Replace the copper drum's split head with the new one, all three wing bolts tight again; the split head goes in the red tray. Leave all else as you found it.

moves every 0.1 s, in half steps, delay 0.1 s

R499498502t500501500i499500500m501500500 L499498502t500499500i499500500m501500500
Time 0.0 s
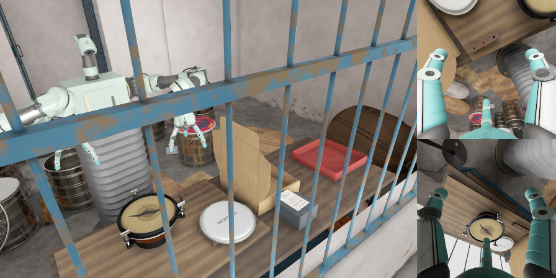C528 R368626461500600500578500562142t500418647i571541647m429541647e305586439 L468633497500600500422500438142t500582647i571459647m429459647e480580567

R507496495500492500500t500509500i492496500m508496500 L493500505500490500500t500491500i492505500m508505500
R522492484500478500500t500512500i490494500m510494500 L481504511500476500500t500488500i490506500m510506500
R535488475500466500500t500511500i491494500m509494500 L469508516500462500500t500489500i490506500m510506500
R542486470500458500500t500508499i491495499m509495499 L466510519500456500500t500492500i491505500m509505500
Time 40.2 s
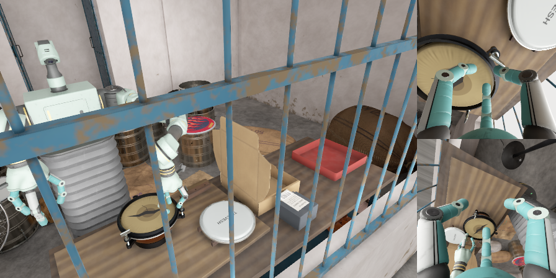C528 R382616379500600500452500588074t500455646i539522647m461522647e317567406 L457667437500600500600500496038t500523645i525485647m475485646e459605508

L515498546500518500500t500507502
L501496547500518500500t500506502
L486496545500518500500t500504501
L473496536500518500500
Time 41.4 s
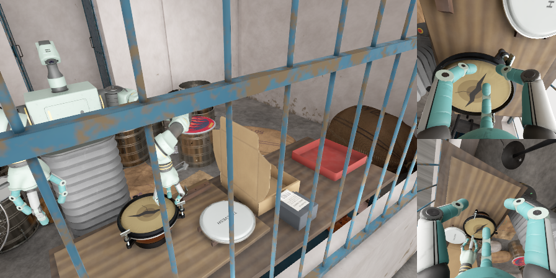C528 R383615380500600500452500588074t500455646i539522647m461522647e317567406 L452667442500600500594500465040t500525645i525485647m475485646e461605512

L534496486500520500500t500502501
L540496500498518499500t500504502
L538498517500518500500t500506502
L534498531500518500500t500507502
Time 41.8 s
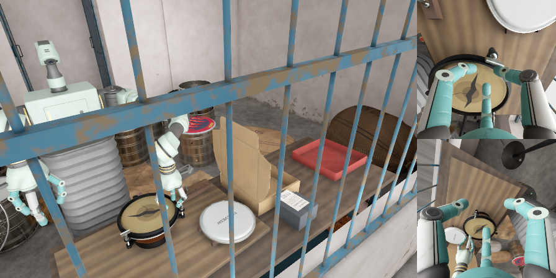C528 R382616379500600500452500588074t500455646i539522647m461522647e317567406 L457667439500600500589500454038t500524645i525485647m475485646e460603511

L522498540500518500500t500507502
L509498545500516500500
L492496546500516500500
L480496539500518500500
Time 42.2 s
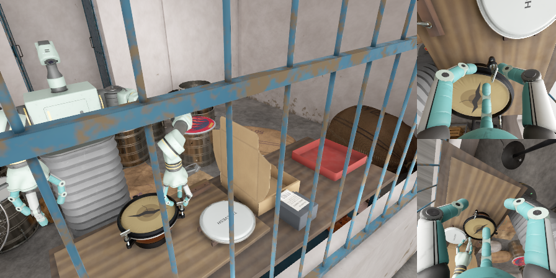C528 R383616380500600500452500588074t500455646i539522647m461522647e317567406 L461667445500600500583500445044t500532648i525485647m475485646e463603517

L470496527500518500500t500498499
L464498513500518500500t500496499
L462498499500518500500t500494499
L465496485500518500500t500493498
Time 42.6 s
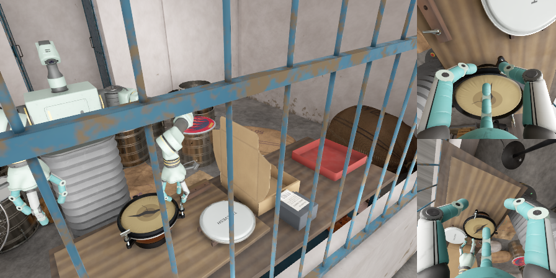C528 R383615380500600500452500588074t500455646i539522647m461522647e317567406 L456667450500600500577500436045t500533648i525485647m475485646e464603520

L475496474500520500500t500493498
L489494465500520500500
L505496464500520500500
L519496467500518500500
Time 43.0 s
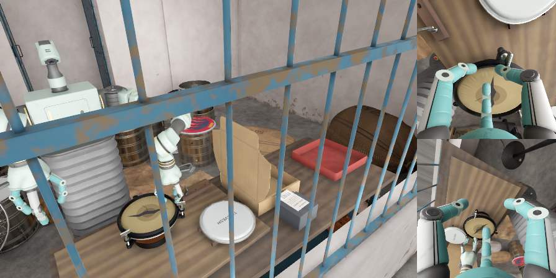C528 R383615380500600500452500588074t500455646i539522647m461522647e317567406 L454667445500600500569500428039t500524645i525485647m475485646e462602515

L531496478500518500500t500503501
L540498491500518500500t500505502
L541498507498518499500t500506502
L538498522498518499500t500507502
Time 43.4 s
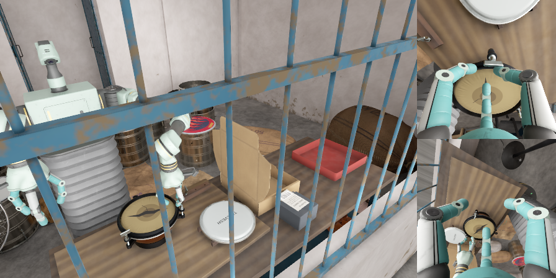C528 R382616380500600500452500588074t500455646i539522647m461522647e317567406 L458666442499600500562501421039t500524645i525485647m475485646e461601513

L532496534499518497500t500506502
L518496543501518498500t500504501
L502496544500518500500
L486496540500518500500t500499500
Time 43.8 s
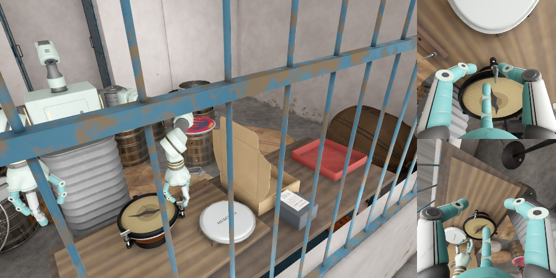C528 R383616380500600500452500588074t500455646i539522647m461522647e317567406 L463666447500600500553500415045t500533648i525485647m475485646e464600519

L476496530500518500500t500497499
L466496519500518500500t500495499
L464496504500518500500t500493498
L463496488500518500500t500493498
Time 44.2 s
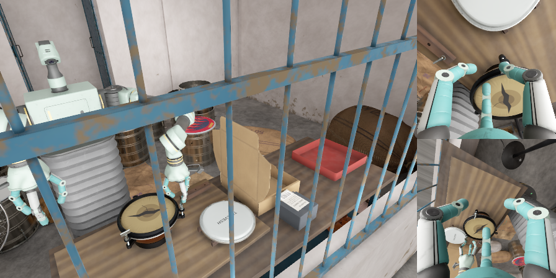C528 R383615380500600500452500588074t500455646i539522647m461522647e317567406 L459666452500600500543500410044t500532647i525485647m475485646e465600522

L473496473500518500500t500494498
L482496464500520500500
L499496462500520500500
L514496464500520500500t500502501
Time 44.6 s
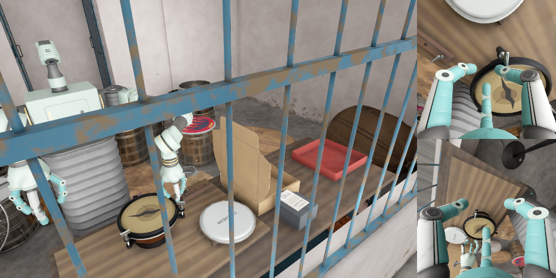C528 R383615380500600500452500588074t500455646i539522647m461522647e317567406 L456666448500600500534500406039t500524645i525485647m475485646e464599517

L528498472500518500500t500504502
L538498483500518500500t500506503
L542498497500518500500t500508503
L540496514498518499500t500508502
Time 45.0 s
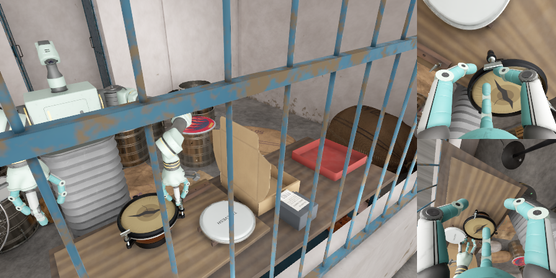C528 R382616380500600500452500588074t500455646i539522647m461522647e317567406 L460666444499600500523500403039t500525646i525485647m475485646e462599514

L535496524499516497500t500506501
L523496530499514497500
L511496517500510500500t500499500
L504498493500506500500t500497499
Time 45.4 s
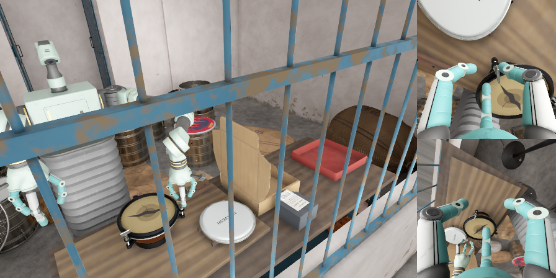C528 R383616380500600500452500588074t500455646i539522647m461522647e317567406 L466666447500600500513500401046t500534648i525485647m475485646e464598518

L493500474t500495499
L478502464t500495499
L473502470
L478500482
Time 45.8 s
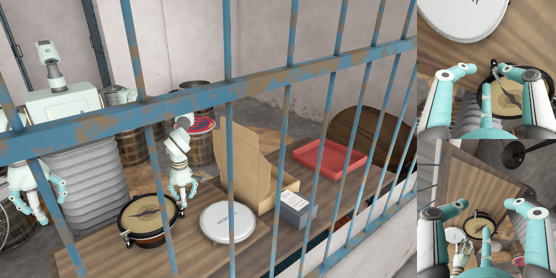C528 R383616380500600500452500588074t500455646i539522647m461522647e317567406 L464667442500600500512500401042t500529647i525485647m475485646e462598513

hold
hold
hold
hold
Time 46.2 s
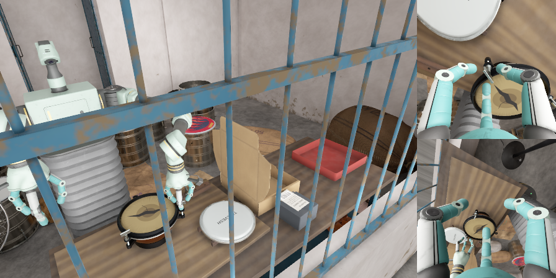C528 R383615380500600500452500588074t500455646i539522647m461522647e317567406 L463667441500600500512500401042t500529647i525485647m475485646e461598512

hold
L497496501t500495500i497503500m503502500
L499494502t500494500i496503500m504502500
Lt500494500i496503500m504502500
Lt500494500i495502500m504502500
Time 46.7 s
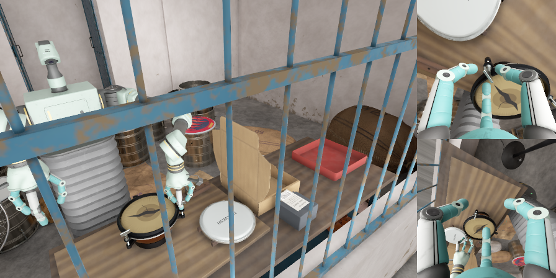C528 R383616380500600500452500588074t500455646i539522647m461522647e317567406 L463667441500600500512500401035t500524647i522487647m477487646e461598512

Lt500494500i495502500m504502500
Lt500494500i495503500m504503500
Lt500494500i496503500m504503500
Lt500494500i496503500m504503500
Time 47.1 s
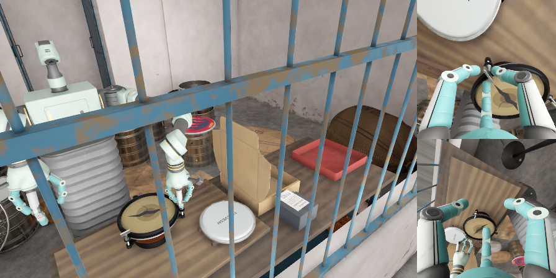C528 R383615380500600500452500588074t500455646i539522647m461522647e317567406 L463667441500600500512500401023t500517647i517490647m482489647e461598512

Lt500494500i495503500m504502500
Lt500494500i495503500m504502500
Lt500499499i495503500m504502500
L496498503t500500499i495503500m504502500
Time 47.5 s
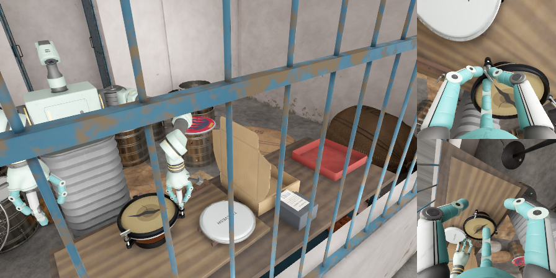C528 R383616380500600500452500588074t500455646i539522647m461522647e317567406 L463666441500600500512500401012t500512648i512493647m486492647e461598512

Li495503500m504503500
L496498503500498500500i494503499m505503500
L496496503500484500500i494504499m505503500
L496496503500470500500m505503500
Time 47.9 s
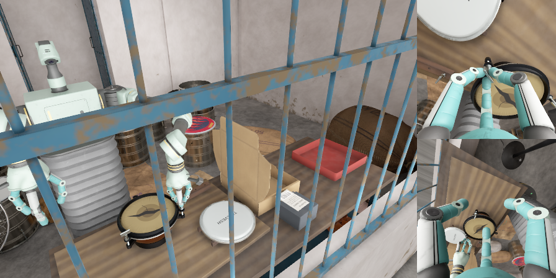C528 R383615380500600500452500588074t500455646i539522647m461522647e317567406 L463667441500600500513500401007t500514647i508495647m490494647e461598512

L497496501500458500500i499501499m505503499
L497496501500452500500t500494497i494504496m507504496
L497496501500450500500t500485492i484510488m516510488
L497496501500450500500t500479488i475515480m524515480
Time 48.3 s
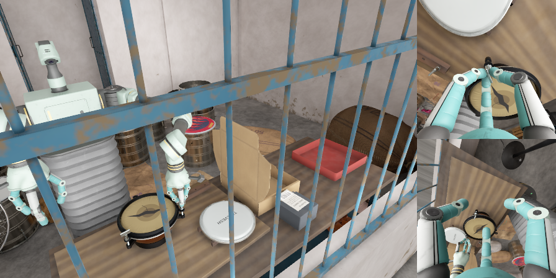C528 R383615380500600500452500588074t500455646i539522647m461522647e317567406 L463667441500600500539500408003t500513647i506497646m494494647e461599512

L497496501500452500500t500478487i474515479m524516479
L497496501498452499500
L497496501498452499500
L497496501500452500500
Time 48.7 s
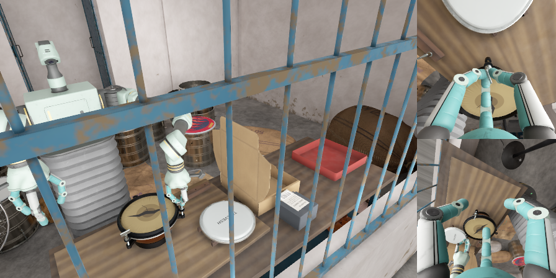C528 R383616380500600500452500588074t500455646i539522647m461522647e317567406 L462667441500600500561500421000t500512646i505497646m495495646e461600512

L497496501500452500500
L497496501500452500500
L497496501500452500500
L496496500500454500500
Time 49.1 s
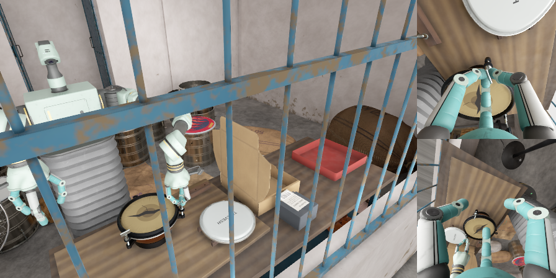C528 R383616380500600500452500588074t500455646i539522647m461522647e317567406 L462667441500600500581500441000t500512646i505497646m495495646e461602512

L497494501500468500500
L497492501
L497492501
hold
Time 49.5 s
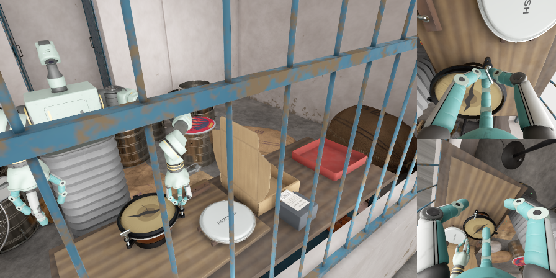C528 R383616380500600500452500588074t500455646i539522647m461522647e317567406 L462666441500600500590500456000t500512646i505497646m495495646e461602512

hold
hold
hold
L497480501
L499464502
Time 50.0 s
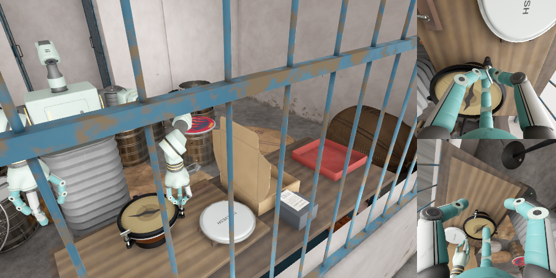C528 R383616380500600500452500588074t500455646i539522647m461522647e317567406 L462665441500600500590500456000t500512646i505497646m495495646e461601512

L498450504
L498446508501496498500
L499448524500486500500
L505452543500476500500
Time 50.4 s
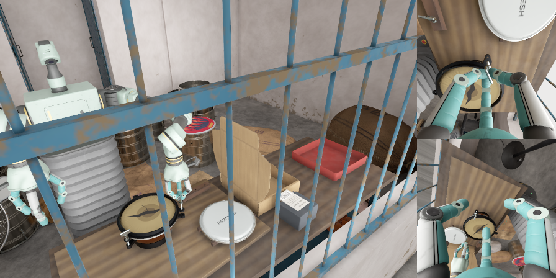C528 R383616380500600500452500588074t500455646i539522647m461522647e317567406 L462656443500600500591500459000t500512646i505497646m495496646e462597513

Re508504502 L508466563500466500500e520498553
L511480575500460500500
L511494580500456500500
L510502581500454500500
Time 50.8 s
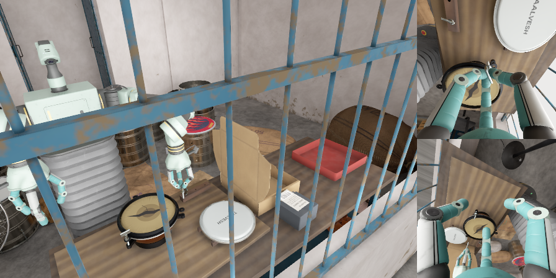C528 R383615380500600500452500588074t500455646i539522647m461522647e317567406 L465653455500600499598500482000t500512646i505497646m495496646e466596524

L511508580502454501500
L511514580502456501500
L511522580502456501500
L509526579500456500500
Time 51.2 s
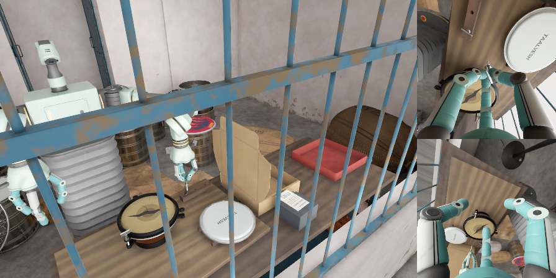C528 R383616380500600500452500588074t500455646i539522647m461522647e317567406 L467656468500600500600500508000t500512646i505497646m495496646e469599537

L509534579500456500500
L509540579500456500500
L511546580500456500500
L511550580500456500500
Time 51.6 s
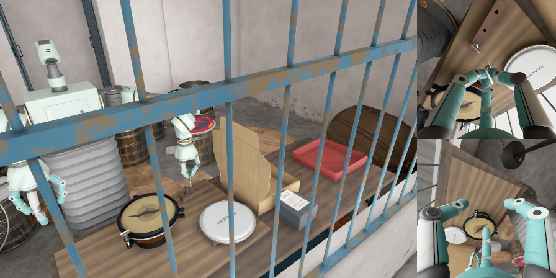C528 R383615380500600500452500588074t500455646i539522647m461522647e317567406 L469663480500600500595500530000t500512646i505497646m495496646e470604551

L510552577500456500500
L508556572500458500500
L506556555500468500500
L502554535
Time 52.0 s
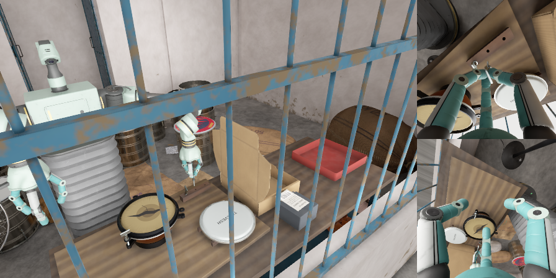C528 R383615380500600500452500588074t500455646i539522647m461522647e317567406 L471673492500600500585500553000t500512646i505497646m495496646e468608563

L499536515500492500500
hold
L497504501
hold
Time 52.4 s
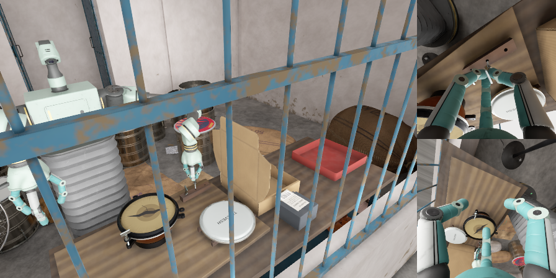C528 R383616380500600500452500588074t500455646i539522647m461522647e317567406 L472678494500600500583500556000t500512646i505497646m495496646e468610564

hold
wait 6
L496494498
hold
hold
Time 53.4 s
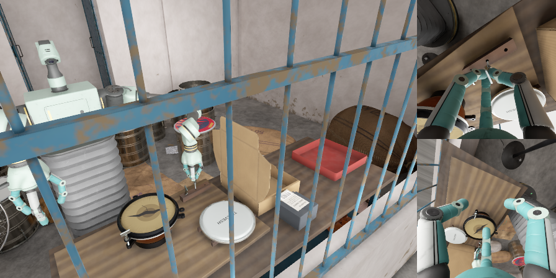C528 R383615380500600500452500588074t500455646i539522647m461522647e317567406 L471678494500600500583500556000t500512646i505497646m495496646e468610564

hold
L497498501
L496500500504500497500
L495502497506500496500
L493502496
